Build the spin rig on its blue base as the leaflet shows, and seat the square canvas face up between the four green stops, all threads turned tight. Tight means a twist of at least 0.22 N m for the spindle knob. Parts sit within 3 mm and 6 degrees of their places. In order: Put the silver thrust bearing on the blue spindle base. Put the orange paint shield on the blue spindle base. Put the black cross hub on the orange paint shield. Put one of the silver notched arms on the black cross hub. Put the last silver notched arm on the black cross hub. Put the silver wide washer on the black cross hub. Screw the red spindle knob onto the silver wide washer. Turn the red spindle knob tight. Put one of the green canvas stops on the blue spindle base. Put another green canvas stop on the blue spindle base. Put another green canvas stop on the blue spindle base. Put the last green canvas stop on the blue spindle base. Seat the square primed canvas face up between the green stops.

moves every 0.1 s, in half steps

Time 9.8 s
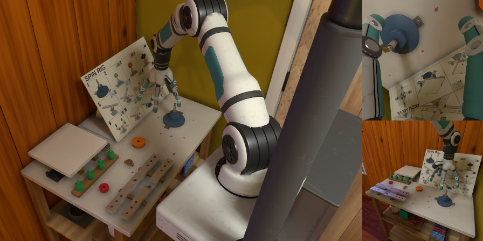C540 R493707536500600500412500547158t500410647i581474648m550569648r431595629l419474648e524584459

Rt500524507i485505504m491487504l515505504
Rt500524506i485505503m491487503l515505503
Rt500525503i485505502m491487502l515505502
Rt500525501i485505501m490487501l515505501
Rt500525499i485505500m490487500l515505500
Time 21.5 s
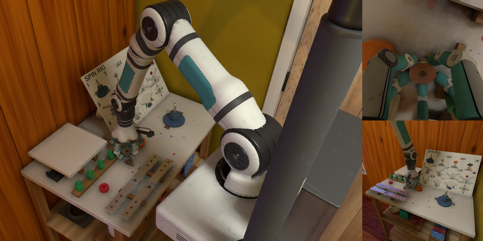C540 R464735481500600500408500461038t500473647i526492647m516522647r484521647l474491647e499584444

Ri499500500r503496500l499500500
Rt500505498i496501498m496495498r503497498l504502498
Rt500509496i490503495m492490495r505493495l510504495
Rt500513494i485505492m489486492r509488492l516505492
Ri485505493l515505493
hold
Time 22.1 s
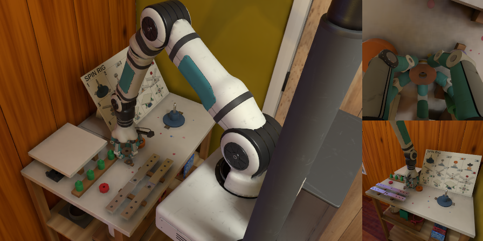C540 R464735481500600500408500461034t500475646i524493646m515521646r486520646l476492646e499584444

hold
R504480501
R506462506
R519452519
R532452535500504500500
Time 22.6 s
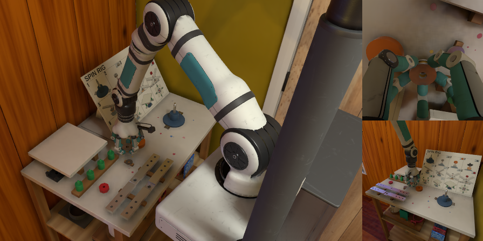C540 R466729483500600500408500461034t500476646i524493646m515521646r485520646l476492646e502580443

R548452557500506500500
R562454572500506500500i486503494r509488493l513506494
R570452584500508500500
R575450588500508500500
R577450588500508500500
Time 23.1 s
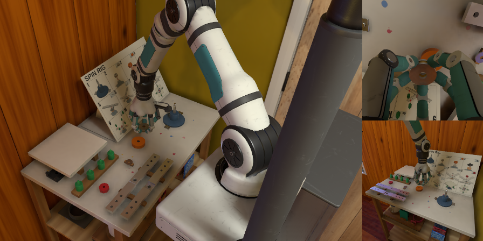C540 R481717502499600500406499467034t500476646i524493646m515521646r486520646l476492646e515574448

R577452588500510500500
R577456590502510501500
R575460588503508499500
R569470581501508498500t500509496i487502494m488490493l512508494
R562480572501508498500
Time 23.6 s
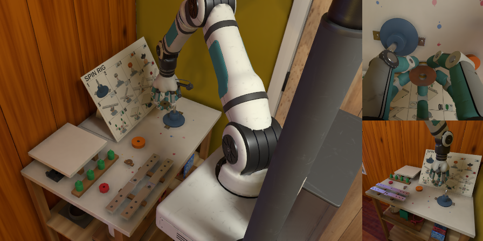C540 R501706526499600500403499475033t500477646i523493646m517519646r485521646l477491646e527575455

R552492558500506500500
R540498544m487491493l512509493
R523512525500502500500
R509520510503502499500
R502514501
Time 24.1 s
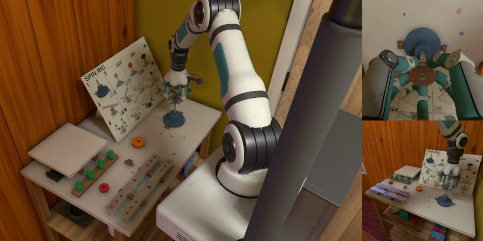C540 R510708536499600499402499478033t500477646i522493646m516519646r485521646l476492646e532581460

R501502498
Rm487492493
hold
hold
hold
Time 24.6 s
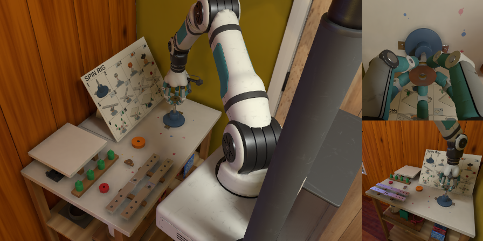C540 R510709536500600500402500478034t500477646i522493646m515521646r485521646l476492646e531581460

R502500494
R503504492
R504506495
R501508498
R501510498t500508497i488502494r509486492l512510493
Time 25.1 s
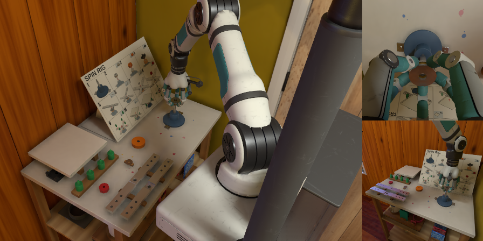C540 R510711536500600500402500478034t500477646i522493646m515521646r485521646l476492646e531582461

R501510498
R501508498
R501508498500500500500
R501508498
R501508498
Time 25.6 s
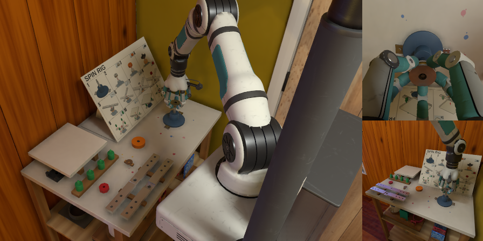C540 R510714536500600500402500478034t500477646i522493646m515521646r485521646l476492646e531584462

R501508498
R501510496
R501512496i489502495
R501510498
R501508498
